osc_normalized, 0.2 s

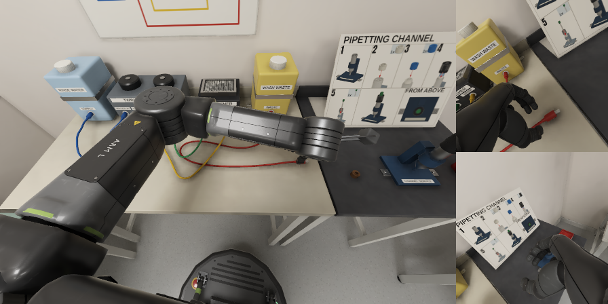R 429 -329 303, 49 42 -76, 52 -84 -13, 29, tips 15 25 125, 24 69 125, 7 69 126, -10 41 66, -22 39 59. L 473 -124 55, 3 -13 -99, -99 -16 0, 29, tips 15 -25 124, 24 -69 125, 6 -69 125, -10 -41 66, -21 -39 59. Base. Head 12 46. Camera 136 13 481, 58 14 -80, 20 -98 -3

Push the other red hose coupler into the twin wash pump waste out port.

[0.000, 0.000, 0.000, 0.000, 0.000, 0.000, 0.38, 0.000, 0.000, 0.000, 0.000, 0.000, 0.000, 0.000, 0.000, 0.000, 0.000, 0.000, 0.000, 0.000, 0.000, 0.000, 0.018, -0.024, -0.042, -0.019, -0.003, -0.014, 0.38, 0.000, 0.000, 0.000, 0.000, 0.000, 0.000, 0.000, 0.000, 0.000, 0.000, 0.000, 0.000, 0.000, 0.000, 0.000, 0.000, 0.000, 0.000, 0.000, 0.000]
